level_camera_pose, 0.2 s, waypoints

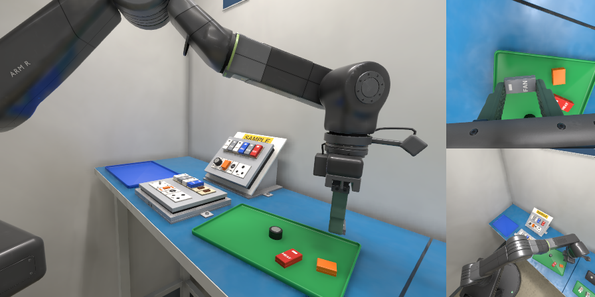R 206 186 375, 0 100 0, -46 0 -89, 41. Camera 248, 1 17 98, 100 -4 0
R552546344500600500454500411041

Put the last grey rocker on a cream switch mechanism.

R543543351500600500450500414031
